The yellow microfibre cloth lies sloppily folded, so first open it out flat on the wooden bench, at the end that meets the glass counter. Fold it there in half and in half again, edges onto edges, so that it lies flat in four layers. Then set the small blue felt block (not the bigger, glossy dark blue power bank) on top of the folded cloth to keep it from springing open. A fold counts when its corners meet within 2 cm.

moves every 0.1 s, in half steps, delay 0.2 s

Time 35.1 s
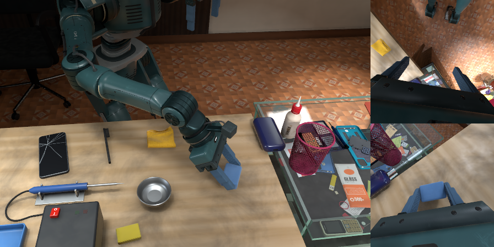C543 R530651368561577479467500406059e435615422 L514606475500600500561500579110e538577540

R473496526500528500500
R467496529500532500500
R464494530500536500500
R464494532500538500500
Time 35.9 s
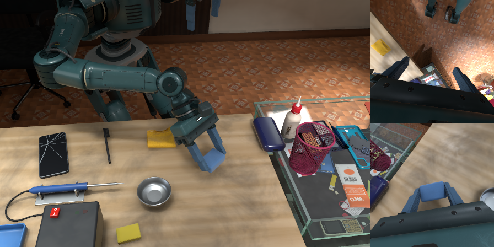C543 R516649379545576454429500430059e418611419 L514606475500600500561500579110e538577540

R464494532500536500500e500490500
R464496532500536500500e502488500
R464494532500538500500
R464494532502538500500
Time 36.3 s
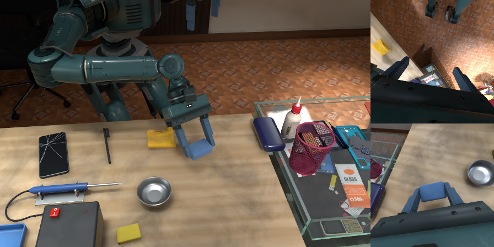C543 R508648386531576443412501452059e417610419 L514606475500600500561500579110e539577540

R464496534502536500500
R461498538500530500500
R456502541500524500500
R447508546500514502500
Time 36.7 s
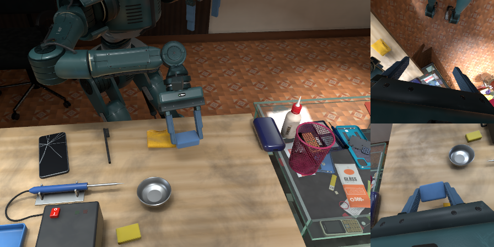C543 R500647394515576437402501478059e418609419 L514606475500600500561500579110e539577540

R445512549
R450520544502500500500
R459526535
R476532520
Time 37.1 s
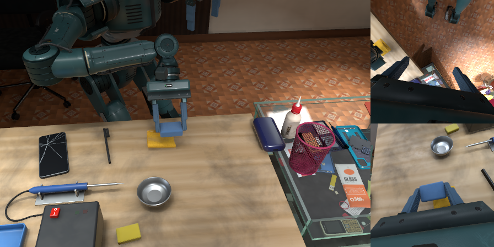C543 R489649404509576436401501486059e411611419 L514606475500600500561500579110e539577540

R493536507e498504500
R500532500
R502522498500500500514
R500514500500500500507
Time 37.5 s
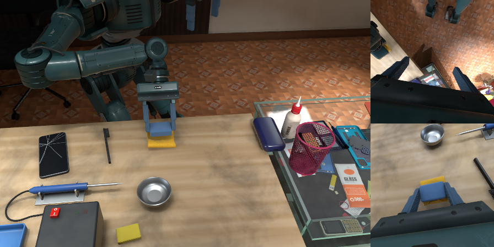C543 R484656408509577436401500486059e409612419 L514606475500600500561500579110e538577540

hold
hold
R500500500500500500514
hold
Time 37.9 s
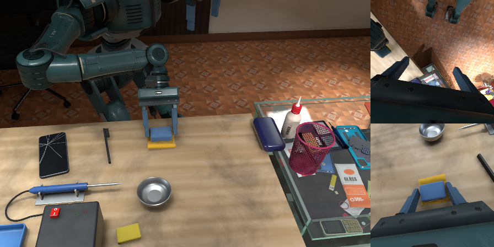C543 R484658408509576436401500487066e409613419 L514606475500600500561500579110e538577540

R500498500
hold
hold
hold
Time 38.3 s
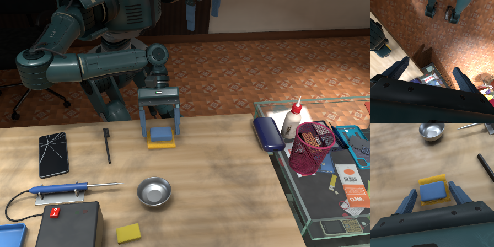C543 R484658408509576436401500487080e409613419 L514606475500600500561500579110e538577540

R499490508
R499480516500500500507
R498468524
R497458530500500500507
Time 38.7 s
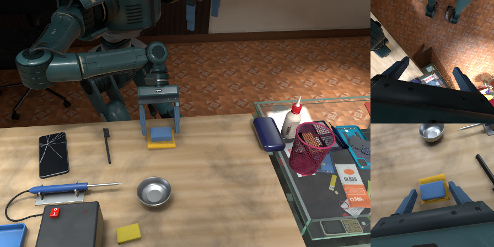C543 R484656410509576436401500486084e409612419 L514606475500600500561500579110e538577540

R494452533504500501500
R492448535508502501504
R486440536518502503500
R482432535526500504503e491450505
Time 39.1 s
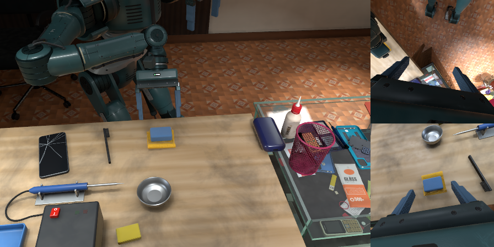C543 R483646417509578438401501487095e411609419 L514606475500600500561500579110e538577540

R482432531528500505500e486436508
R485440528526500503500e486446510
R488456522518500503500e490462508
R491470515512500502500e495476505
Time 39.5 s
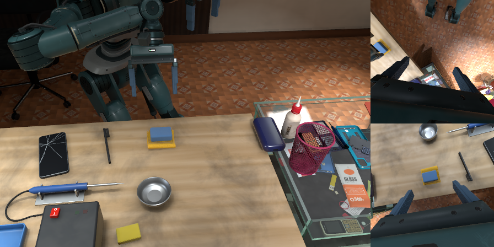C543 R479631424507589455401501486098e408597421 L514606475500600500561500579110e539577540

R497486508e499486504
Re500494502
hold
hold
